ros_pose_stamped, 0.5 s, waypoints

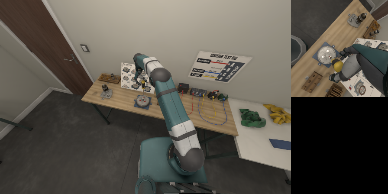R 641 208 276, -18 -58 -80, 24 76 -60, 66, tips 15 6 124, 24 88 126, 7 87 125. Base. Head 1 54. Camera 13 175 925, 59 1 -81, 2 -100 0
pose: {position: {x: 0.6414, y: 0.2080, z: 0.2756}, orientation: {x: -0.142, y: -0.937, z: 0.314, w: 0.049}}
gripper: {position: 0.0661}
thumb: {thumb_x: 0.0146, thumb_y: 0.0061, thumb_z: 0.1242}
index: {index_x: 0.0241, index_y: 0.0876, index_z: 0.1256}
middle: {middle_x: 0.0065, middle_y: 0.0869, middle_z: 0.1251}
base: {forward: 0.0000, left: 0.0000, turn_left: 0.000}
head: {pan: 0.017, tilt: 0.943}

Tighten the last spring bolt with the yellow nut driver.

pose: {position: {x: 0.6385, y: 0.2065, z: 0.2753}, orientation: {x: 0.358, y: -0.878, z: 0.294, w: -0.120}}
gripper: {position: 0.0666}
thumb: {thumb_x: 0.0147, thumb_y: 0.0062, thumb_z: 0.1242}
index: {index_x: 0.0241, index_y: 0.0875, index_z: 0.1257}
middle: {middle_x: 0.0065, middle_y: 0.0871, middle_z: 0.1251}
base: {forward: -0.0001, left: 0.0000, turn_left: 0.000}
head: {pan: 0.015, tilt: 0.941}
